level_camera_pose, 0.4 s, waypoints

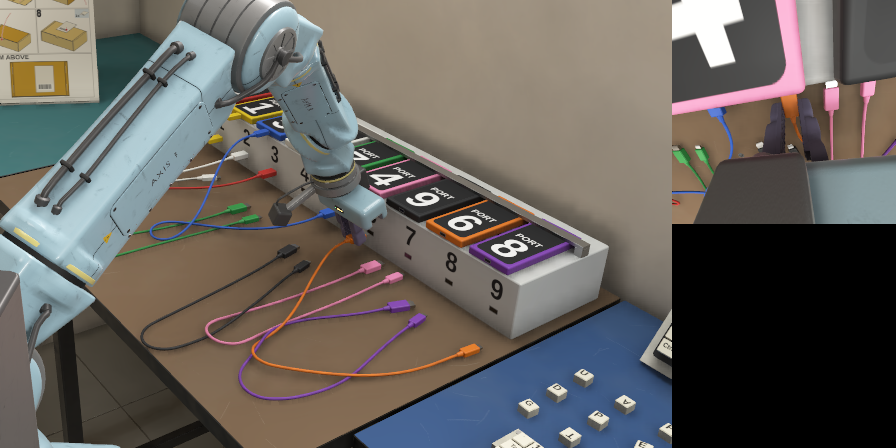R 57 641 1182, 26 94 22, 63 0 -78, 14. Base. Camera 679, 3 47 88, 100 -6 0
R514660545526594522563500422014 B500500500

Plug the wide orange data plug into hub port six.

R518660547527594522563501422000
